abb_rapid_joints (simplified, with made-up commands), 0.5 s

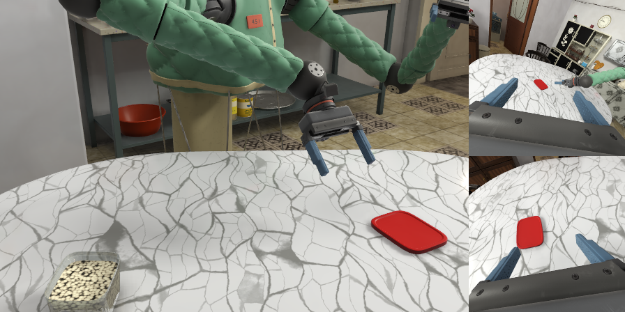R joints -49 110 31 122 -144 59 95, 749 -510 122, 69 -30 -66, -39 -92 0, 110. L joints 47 26 -28 114 -99 57 -4, 775 -2 342, 32 -93 -17, -92 -35 19, 110. Torso joints 561. Camera 1174 -1389 570, -58 70 -41, 77 63 -1
T_ROB_R: MoveAbsJ [-49.0,110.2,31.4,121.9,-144.0,58.9,94.9], v10, fine, tool0;
T_ROB_R: g_MoveTo 110.0;
T_ROB_L: MoveAbsJ [47.3,26.2,-27.8,113.7,-98.6,57.1,-4.3], v10, fine, tool0;
T_ROB_L: g_MoveTo 110.0;
Set_torso [560.7];

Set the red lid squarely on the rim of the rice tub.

T_ROB_R: MoveAbsJ [-56.7,126.0,28.4,113.6,-147.1,52.9,110.9], v300, fine, tool0;
T_ROB_L: MoveAbsJ [47.6,26.2,-27.8,113.9,-98.7,57.2,-3.8], v10, fine, tool0;
Set_torso [557.7];
